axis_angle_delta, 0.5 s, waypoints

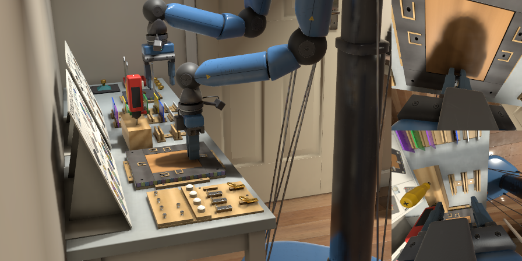R 475 -139 185, -1 0 -100, -99 -16 1, 64. L 403 110 33, 0 0 -100, 13 -99 0, 13. Base. Camera 525 1508 585, -9 -94 -33, -99 11 -5

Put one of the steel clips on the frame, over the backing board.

left position: 0.0 0.0 0.0; gripper: 2.6
base: 0.0 0.0 0.0
